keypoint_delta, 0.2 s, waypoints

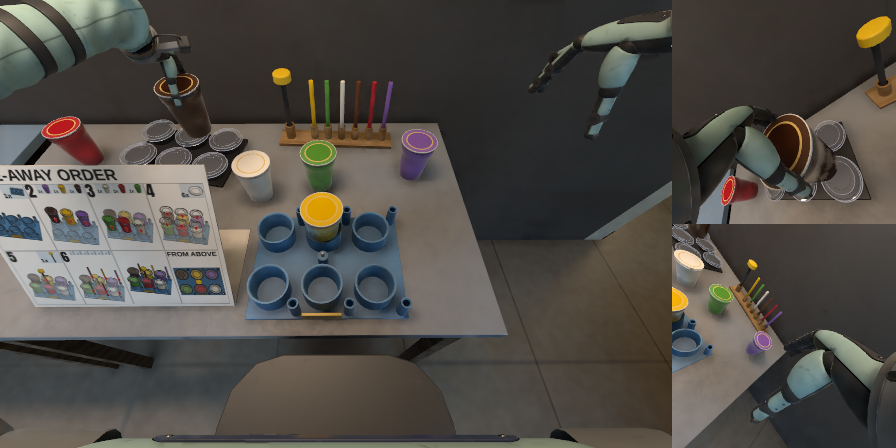R 287 206 315, 0 100 0, -25 0 97, 81, tips 13 -10 103, 18 89 104, 3 89 105. L -335 334 568, 0 100 0, 27 1 -96, 81, tips 8 8 103, 18 -89 102, 3 -88 103. Base. Head 0 52. Camera 583, 0 83 55, 100 0 0

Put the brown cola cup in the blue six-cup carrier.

R500500500t500500500 L545496472497499511504499487t499477502i499515503m501519500 B500500500
